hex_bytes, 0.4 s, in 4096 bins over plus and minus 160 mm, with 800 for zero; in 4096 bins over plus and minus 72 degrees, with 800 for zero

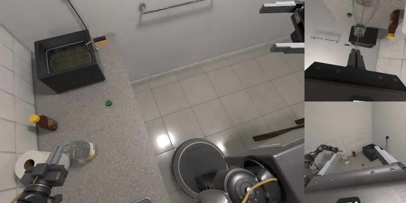R 293 269 301, -100 8 3, 3 -4 100, 110. L -330 584 40, -4 51 86, -100 0 -5, 3. Camera 915, 2 93 37, 100 -2 0

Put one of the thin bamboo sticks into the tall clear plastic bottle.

8007FF8018008008000009387FA8B4800800800FFF
